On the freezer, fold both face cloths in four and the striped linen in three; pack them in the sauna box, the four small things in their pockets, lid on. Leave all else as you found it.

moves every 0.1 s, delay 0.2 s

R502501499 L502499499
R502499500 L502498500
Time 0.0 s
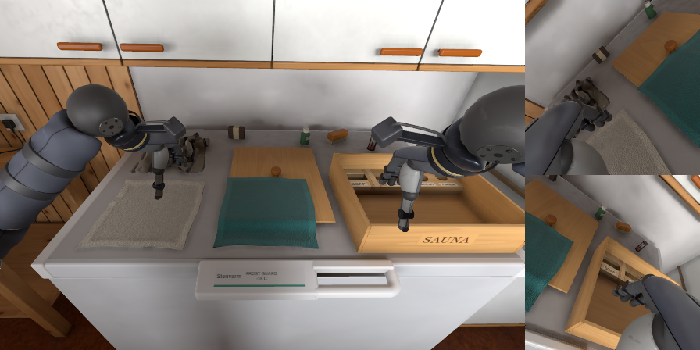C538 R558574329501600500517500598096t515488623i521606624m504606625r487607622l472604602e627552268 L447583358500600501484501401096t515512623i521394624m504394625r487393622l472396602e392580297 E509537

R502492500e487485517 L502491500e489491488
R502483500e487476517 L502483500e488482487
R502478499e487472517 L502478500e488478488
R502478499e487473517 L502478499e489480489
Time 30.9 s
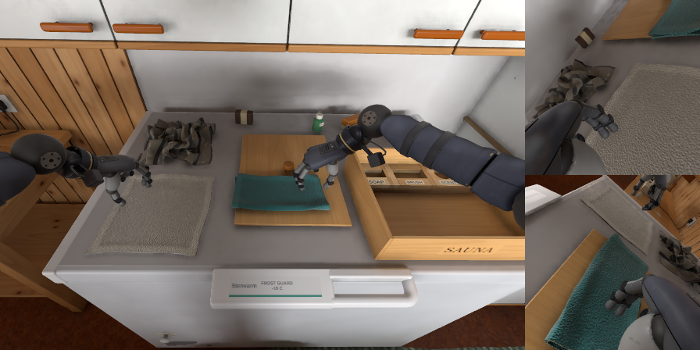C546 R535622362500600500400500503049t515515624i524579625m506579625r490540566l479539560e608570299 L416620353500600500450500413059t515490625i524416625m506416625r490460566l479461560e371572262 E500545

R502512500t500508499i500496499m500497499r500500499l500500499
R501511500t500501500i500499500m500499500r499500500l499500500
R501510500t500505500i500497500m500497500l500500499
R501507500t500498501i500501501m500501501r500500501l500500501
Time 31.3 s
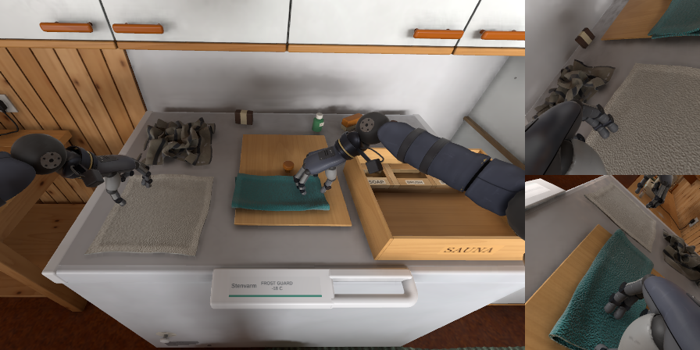C546 R535626362500600500400500502039t515520624i524574625m506574625r490540566l479539559e607572299 L416620353500600500450500413059t515490625i524416625m506416625r490460566l479461560e371572262 E500545

R502506500t500497501l501500500
Rt500497500i500503500
Rt500497500m500502501
Rt500503500i500497500m500498501
Rt500504500m500496500
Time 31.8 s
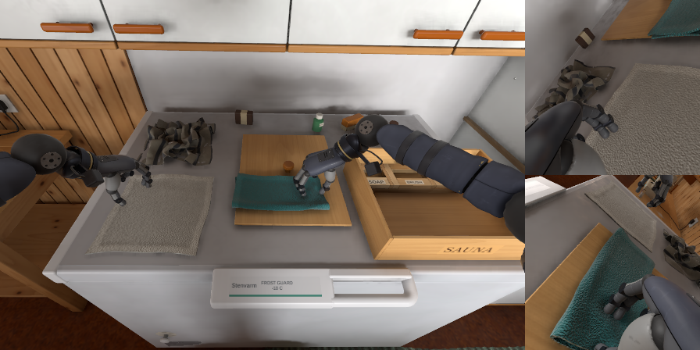C546 R535628362499600500400499502037t515521625i524573625m506573625r490540566l479539560e607573299 L416620353500600500450500413059t515490625i524416625m506416625r490460566l479461560e371573262 E500545

Rt500505500i500496500m500495500
Rt500505500i500495500m500495500
Rt500505500i500495500m500495500
Rt500505500i500495500m500495500
R503506500t500505500i500495500m500495500
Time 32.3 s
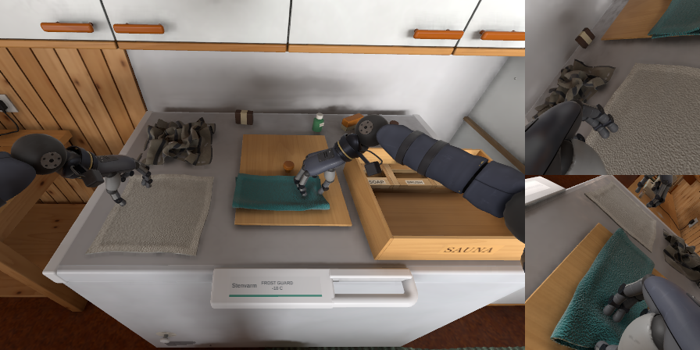C546 R535628362499600500400499502031t515524624i524570625m506570625r490540566l479539559e607573299 L416620353500600500450500413059t515490625i524416625m506416625r490460566l479461560e371573262 E500545

Rt500505500i500495500m500495500
Rt500505500i500495500m500495500
Rt500506500i500495500m500495500
Rt500506500i500495500m500495500
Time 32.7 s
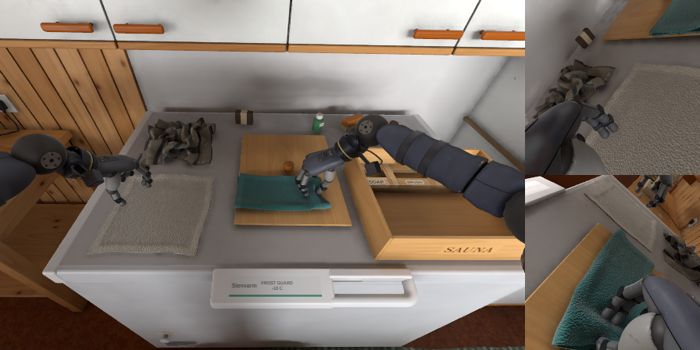C546 R535628362499600500400499502020t515529625i524564625m507564625r490540566l479539559e607573299 L416620353500600500450500413059t515490625i524416625m506416625r490460566l479461560e371573262 E500545

Rt500506500i500495500m500495500
Rt500507499i500494500m500494500
Rt500503499i500493500m500494500
R503507500499499499500i500492499m499493499
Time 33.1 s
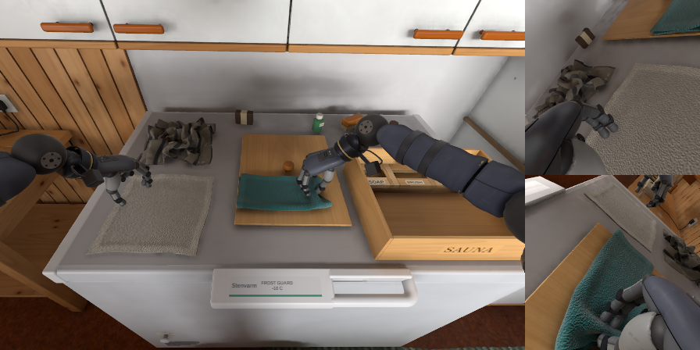C546 R535628362499600500400499502012t515533625i524560626m507560626r490540566l479539559e607573299 L416620353500600500450500413059t515490625i524416625m507416625r490460566l479461560e371573262 E500545

Rt501510497i499494498m499495498
Rt503528489i497488494m499488493r500500498l500500498
Rt506543478i495481490m498481488r500500497
Rt508546473i494477488m498479486r500500497l501500497
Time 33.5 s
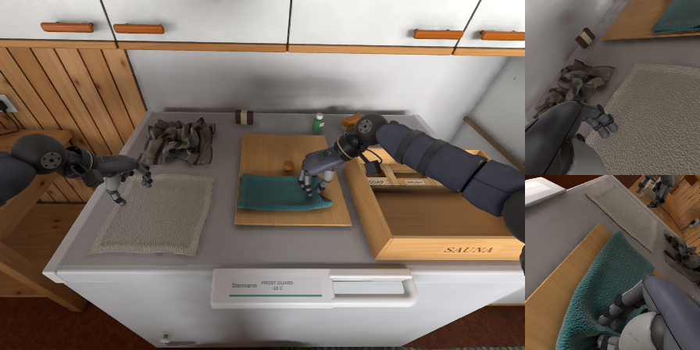C546 R535627362500600500400499501007t514532625i524554626m507556626r490540566l479539559e606573300 L416620353500600500450500413059t515490625i524416625m506416625r490460566l479461560e371573262 E500545

R503506500m497479487r500500497
R502505500t508544474r500500497l501500498
R502500500r500500497l500500498e493493506
R501493500r500500497l500500498e493489507
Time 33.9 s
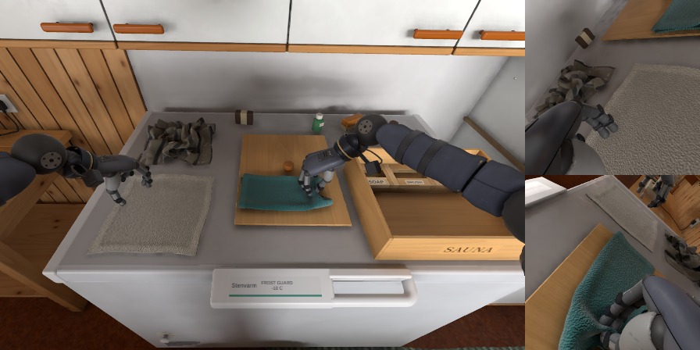C546 R535628362500600500400500501003t514537624i523554626m506555625r490540563l479539556e606573300 L416620353500600500450500413059t515490625i524416625m506416625r490460566l479461560e371573262 E500545

R499484500t508544474m498478487r500500497l500500498e493488507
R498478500l500501498e493487507
R499480500r500501498l500501498e492487508
R500485500
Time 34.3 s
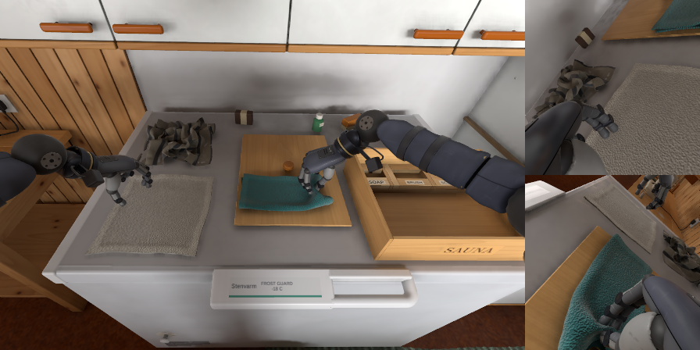C546 R535624362500600500400500501002t514537624i523554626m506555626r490540559l479539554e606570299 L416620352500600500450500413059t515490625i524416625m507416625r490460566l479461560e371573261 E500545

R500493500l500501499
Rr499501499
Rl500501499
Rr500501499
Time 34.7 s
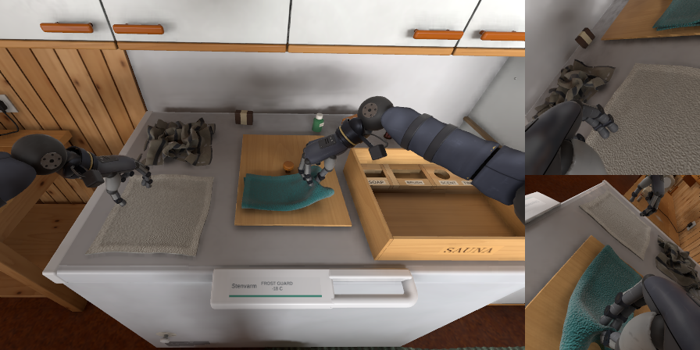C546 R534617362500600500400500501002t514537624i523554626m506555626r491540557l479540552e607567300 L416620353500600500450500413059t515490625i524416625m506416625r490460566l479461560e371573262 E500545

R501501500r500502499
hold
hold
R500501500
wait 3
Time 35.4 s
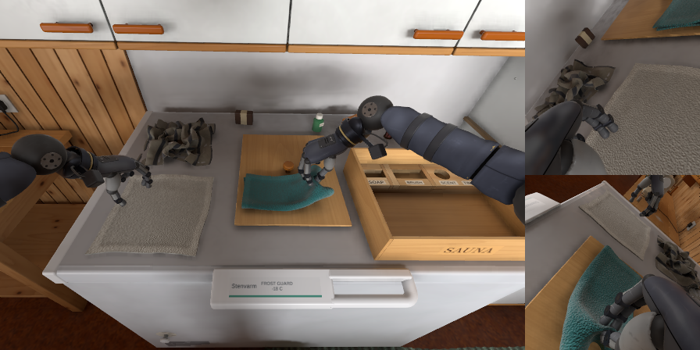C546 R534617362500600500400500501002t514537624i523554626m506555626r490543556l478542551e607567300 L416620353500600500450500413059t515490625i524416625m506416625r490460566l479461560e371573262 E500545

R495491500500500499500
R486482501500500497500
R471479501500500494500
R459483500500500491500e456478527
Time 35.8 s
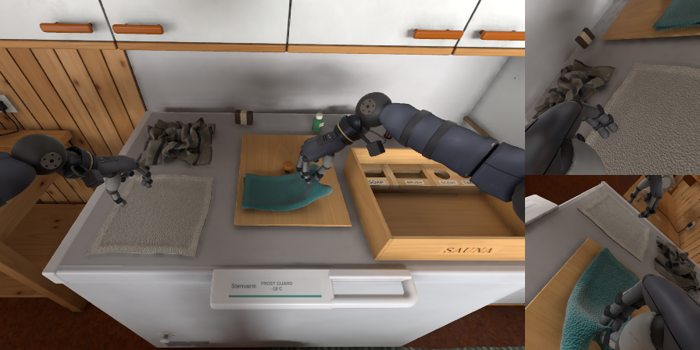C546 R531614362501600500400501501002t514537624i523554626m506555626r490543556l478542551e606567301 L415620353500600500450500413059t515490625i524416625m506416625r490460566l479461560e371573262 E500545

R453498500500500488500e446480528
R454515500500500488500e440488526
R464526500500500491500
R476529501501500494500
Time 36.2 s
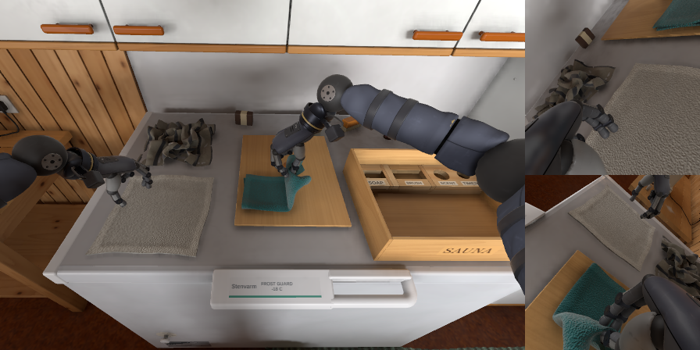C546 R514610362516599499401516501002t514537624i523554626m506555625r490543556l478542551e594560309 L416621353500600500450500413059t515490625i524416625m506416625r490460566l479461560e371572262 E500545

R487529500501500497500
R494522499
R499513499500500500500 L503500499
R500505500
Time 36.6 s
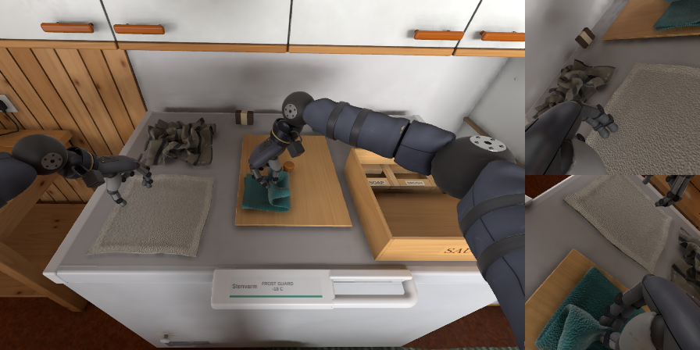C546 R504622363524597499403524501002t513537624i523553625m506555625r490543556l478542551e580562313 L416620353500600500450500413059t515490625i524416625m506416625r490460566l479461560e371573262 E500545

hold
hold
hold
Rt508544475m499479487 Lt500496500i500505500m500504500
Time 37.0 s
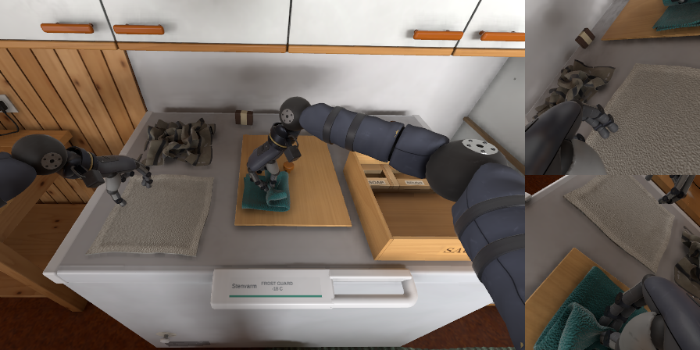C546 R503623363524597500403524501002t513537624i523553625m506555625r490543556l478542551e579564314 L416620353500600500450500413059t515490625i524416625m506416625r490460566l479461560e371573262 E500545

Rt505529487i498490495m500491494r500499502l500499501 Lt500489500i500511500m500511500
Rt502496500i501515501m501514500r500499503l501498506 Lt500489499i500505500m500505499r500500499l500499499
Rt501471500i501528500m500525500r500498508l501498505 Lt500499500i500502500m500502500r499500500l500499500
Rt501466500i500526500m499530500r500499505l500499503 Lt500500499i500501500m500501500r499500500
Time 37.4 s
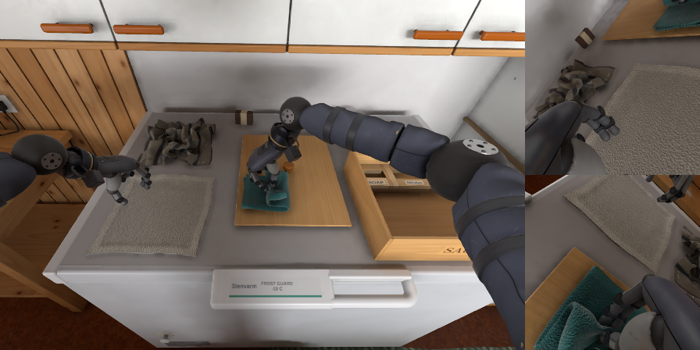C546 R503623363524597500403524501003t514537624i524555626m506556625r490542557l478541552e579564314 L416620352500600500450500413045t515483625i524424625m506423625r490460566l479461560e371573262 E500545

Rt500473499i499523498l500500502 Lt501484497i499510499m500509499r500500499l500500499
Rt500490499i499510499r500500502 Lt500498500i500503500m500502500r501500500l500501500
Rt500499500m500502500l500500502 Lt500493499i500504499m500504499
R502501499500500501500r500500502 Lt499506502i501498501m500499501
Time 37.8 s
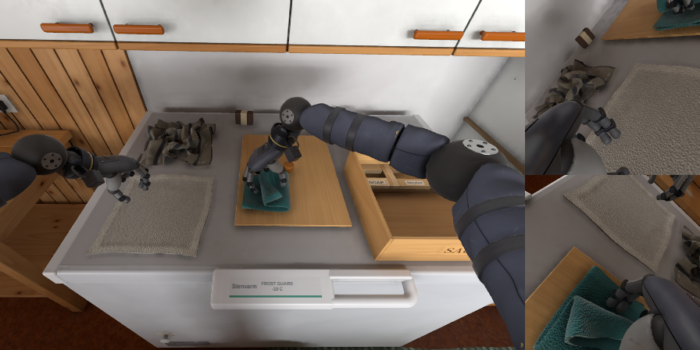C546 R503624363524597499403524501066t515506624i524587625m506587625r490541563l478539557e579564314 L416620352500600500450500413030t516473623i523429625m506428624r490460566l478461559e371573261 E500545

R503502499500500506500i500499500r500500502l500500502 Lt500504501
R505503499500500511500
R508505499500500515500l501500501
R506504500500500516500
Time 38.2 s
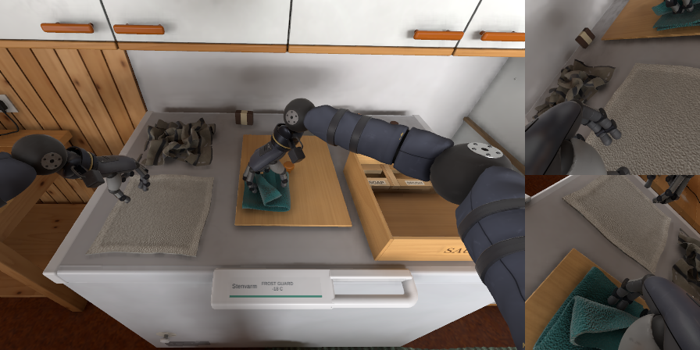C546 R504624362521598500402521502067t515506624i523588625m506588625r490541565l478539559e581565313 L416620352500600500450500413034t515477624i524428626m507428625r491460566l478461559e371573262 E500545

R491503500500500511500e488507503
R474501500e469500510
R464498500e460495512
R464493500500500500500e458492512
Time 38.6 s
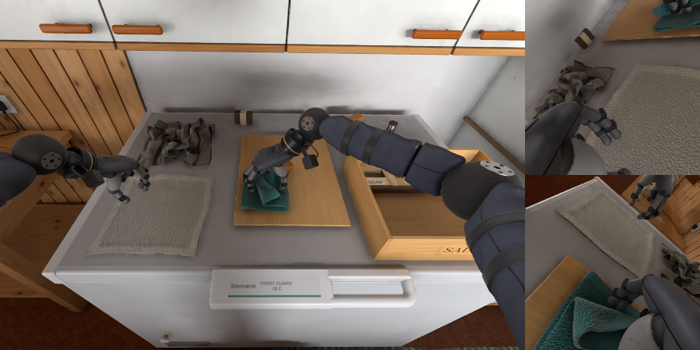C546 R502625363501600500400501502066t515506624i523587625m506588625r490541566l479539559e586571310 L415620352500600500450500413036t515479624i524428626m507428625r491460566l478461559e370573262 E500545

R473479498500502500500e467484510 L503501499
R484468495500505500500e479478507 L507500497499501501500
R494478489501510501500e493480504 L511500495499502501500
R502494485501515501500e501486502 L513500493500502500500
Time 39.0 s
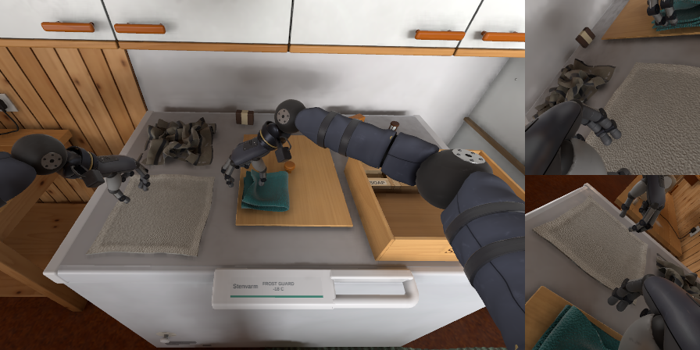C546 R488618362501600499400501504066t515506624i523587625m506588625r490541566l479539560e578568313 L416620352500600500450500413036t515479624i524428626m507428625r491460566l478461559e372573261 E500545

R504502483500518500500 L512501492500502500500
R502503483500518500500 L511501493500502500500
R501504483500518501500 L510502493500503500500
R502503483499518501500 L511502493499503500500
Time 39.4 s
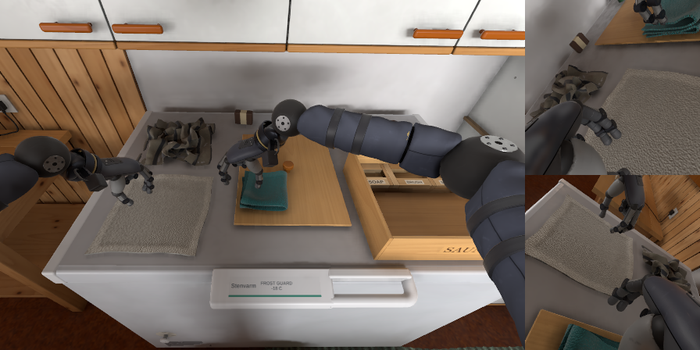C546 R486614356501600500404501527066t515506624i523587625m506588625r490541566l479539560e582562313 L419620350500600500448500415036t515479624i524428626m507428625r491460566l478461559e370572261 E500545

R504503482499518500500 L512501493499502500500
R505503483500518500500e488486505 L513500493500502500500
R504504483500518500500 L513500493500503500500
R503503484500518500500 L512501493
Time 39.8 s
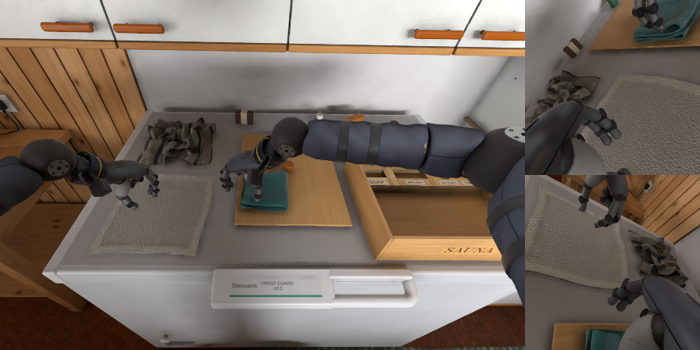C546 R487615348500600500414500551066t515506624i523587625m506588625r490541566l479539560e588557311 L424620347500600500445500417036t515479624i524428626m507428625r491460566l478461559e371573261 E500545

R502503484499518500500 L512502493499502500500
R502503484499518501500 L511502493499503500500
R503503483500518500500 L512501493500503500500
R504503483500518500500 L512500493500502500500
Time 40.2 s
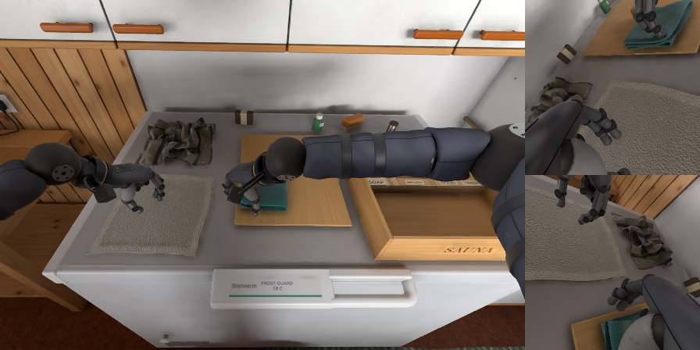C546 R487616341500600500431500573066t515506624i523587625m506588625r490541566l479539560e589555311 L428620344500600500442500419036t515479624i524428626m507428625r491460566l478461559e371573261 E500545

R503503483500518500500e472501509 L512500493500502500500
R503504483500518500500e468499510 L512501493500503500500
R503504483500518500500 L511502493e496494492
R502503483500518500500 L511501493499502500500
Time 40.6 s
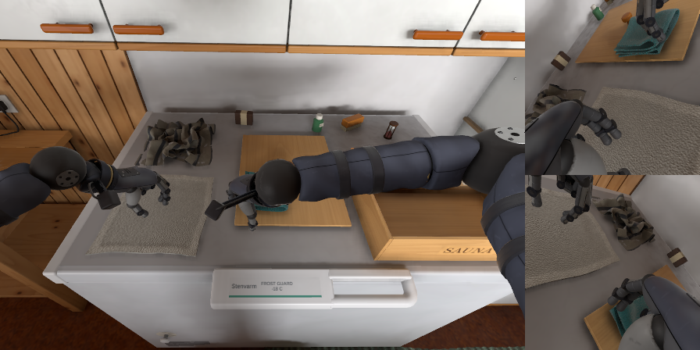C546 R488617333500600500454500589066t515506624i523587625m506588625r490541566l479539560e586557312 L432620341500600500439500421036t515479624i524428626m507428625r491460566l478461559e371573261 E500545

R503502484500518500500 L511499494499503500500
R504505483500518500500 L513502493
R503504482500518500500 L513501493500502500500
R503504481499516500500 L513501493500502500500
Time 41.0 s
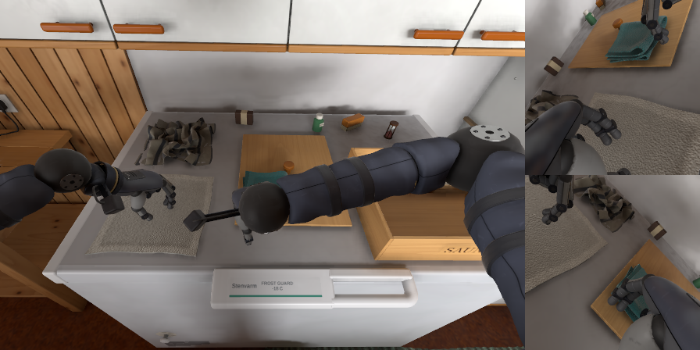C546 R489618326500600501480499598066t515506624i523587625m506588625r490541566l479539560e580558314 L436620338500600499436499423036t515479624i524428626m507428625r491460566l478461559e371573262 E500545

R503503481499511500500 L513501492500502500500
R504504482500506500500 L512501492
R503503489 L509501495
R503502497500501500500
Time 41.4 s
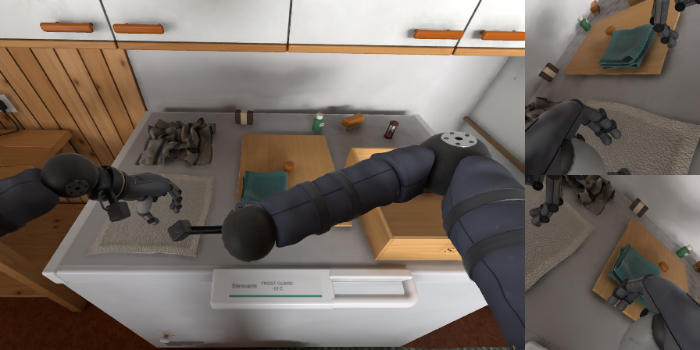C546 R490619317499600500500500600066t515506624i523587625m506588625r490541566l479539560e573561315 L441620335500600500434500424036t515479624i524428626m507428625r491460566l478461559e372574262 E500545

hold
hold
hold
R501501500
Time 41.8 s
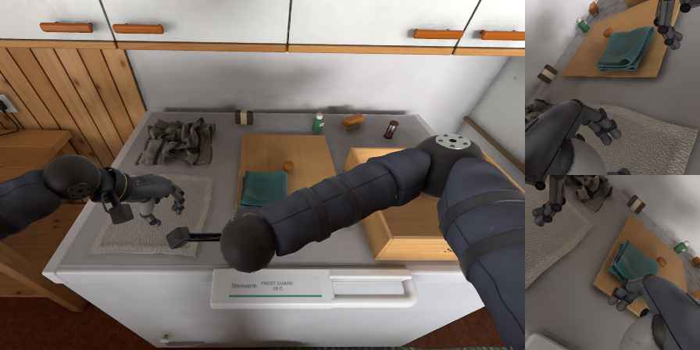C546 R490619315499600500502500600066t515506624i523587625m506588625r490541566l479539560e571563315 L442620334500600500434500425036t515479624i524428626m507428625r491460566l478461559e372574263 E500545

hold
L502501499
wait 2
B500500501
B503500509
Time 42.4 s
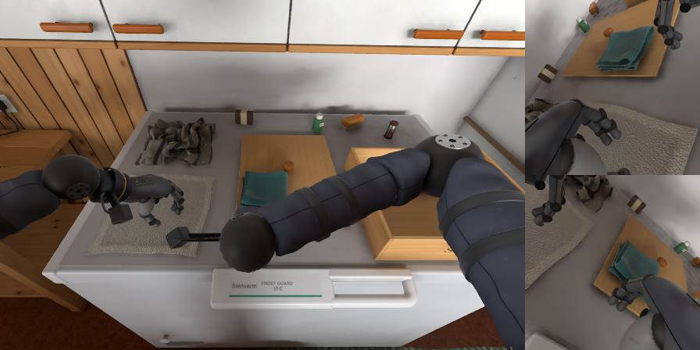C546 R490619315499600500502500600066t515506624i523587625m506588625r490541566l479539560e571563315 L442620334500600500434500424036t515479624i524428626m507428625r491460566l478461559e372574263 E500545

B509500525
B515501542
R499502502 L500503501 B519501555
B521501562
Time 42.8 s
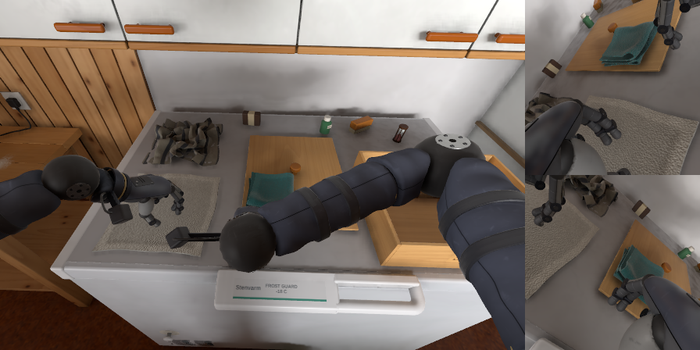C546 R490619316499600500502500600066t515506624i523587625m506588625r490541566l479539560e572563314 L441619334500600500434500424036t515479624i524428626m507428625r491460566l478461559e372574265 E500545

B522501565
B522501563
B519501555
B515501543
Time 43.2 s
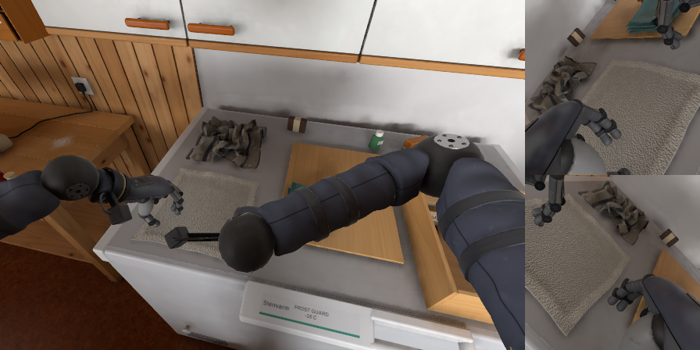C546 R490619315500600500502500600066t515506624i523587625m506588625r490541566l479539560e574563312 L442620334500600500434500424036t515479624i524428626m507428625r491460566l478461559e373574264 E500545

B510500527
B504500510
R509501500 L510500499
R506501500500500500500
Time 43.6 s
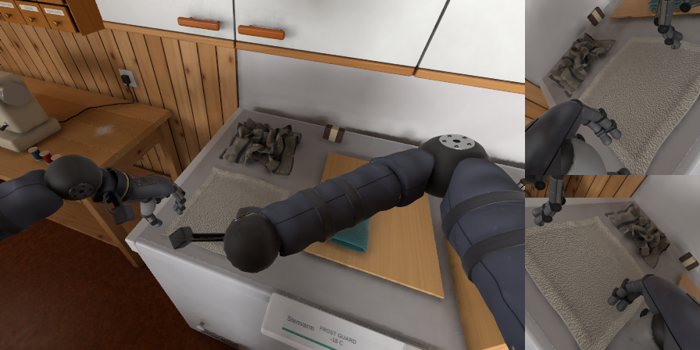C546 R492620315500600500502500600066t515506624i523587625m506588625r490541566l479539560e577563314 L444620334501600500435500424036t515479624i524428626m507428625r491460566l478461559e376575263 E500545

hold
hold
hold
hold
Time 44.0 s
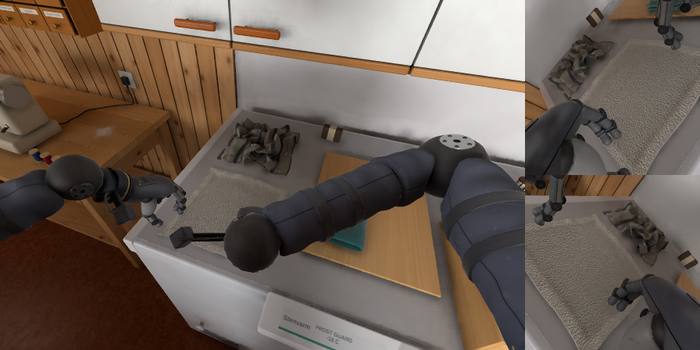C546 R492619315500600500502500600066t515506624i523587625m506588625r490541566l479539560e574563315 L443620334500600500435500424036t515479624i524428626m507428625r491460566l478461559e374575264 E500545

hold
hold
hold
R500504499t500505500i500494500m500495500 L501504501500500500500
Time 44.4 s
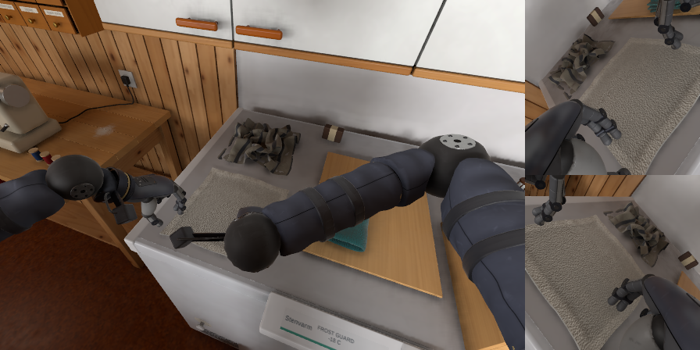C546 R492619315500600500502500600066t515506624i523587625m506588625r490541566l479539560e575563315 L444620334500600500435500424036t515479624i524428626m507428625r491460566l478461559e374575264 E500545

R500508500t500512500i500487500m500488500 L500508501
R502510501t500512500i500487500m501488500 L502511501
R503511502t500501500i500499500m501500500 L504511501
R503510502t501511499i500495500m500495499r500500499l500500499 L504510500
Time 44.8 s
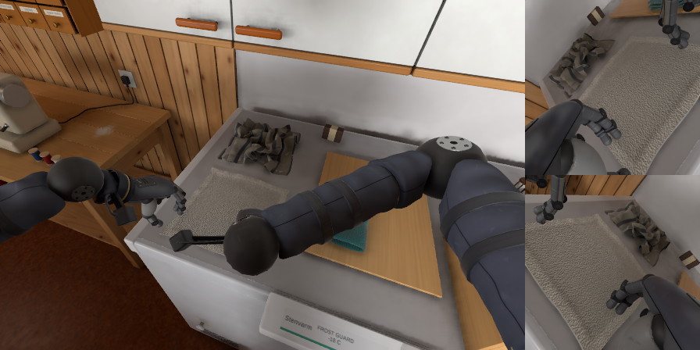C546 R492621315500600500502500600050t515514624i523578625m506580625r490541566l479539560e575563315 L443621335500600501435500424036t515479624i524428626m507428625r491460566l478461559e375575263 E500545

R503510502t500501500i500497500m500496500r500499500l500499500 L503510500500501500500
R502510502t500503500l500500501 L502511501
R501510502t500508499i500496500m500496499l501500500 L502511501
R502510502t502524494i499489498m499490497r500500497l500501498 L503510500
